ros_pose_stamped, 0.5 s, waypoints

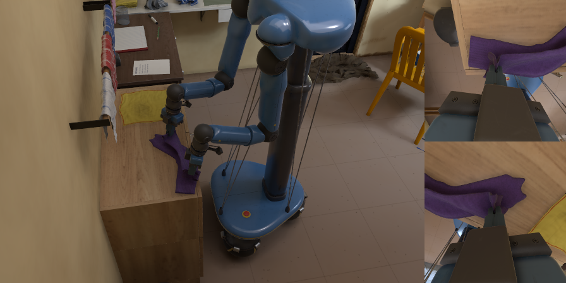R 462 34 863, 17 4 -98, 66 -74 8, 4. L 397 284 864, 23 -3 -97, -21 -98 -2, 4. Base. Camera 518 1367 2124, -13 -70 -71, -98 18 1
right_pose: {position: {x: 0.4619, y: 0.0338, z: 0.8628}, orientation: {x: 0.929, y: 0.358, z: 0.088, w: 0.010}}
right_gripper: {position: 0.0037}
left_pose: {position: {x: 0.3971, y: 0.2843, z: 0.8637}, orientation: {x: 0.988, y: -0.106, z: 0.115, w: 0.003}}
left_gripper: {position: 0.0037}
base: {forward: 0.0000, left: 0.0000, turn_left: 0.000}

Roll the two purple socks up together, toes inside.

right_pose: {position: {x: 0.4838, y: 0.0393, z: 0.8340}, orientation: {x: 0.931, y: 0.363, z: 0.034, w: 0.004}}
right_gripper: {position: 0.0010}
left_pose: {position: {x: 0.4196, y: 0.2894, z: 0.8350}, orientation: {x: 0.992, y: -0.108, z: 0.061, w: -0.001}}
left_gripper: {position: 0.0010}
base: {forward: -0.0003, left: 0.0002, turn_left: 0.000}
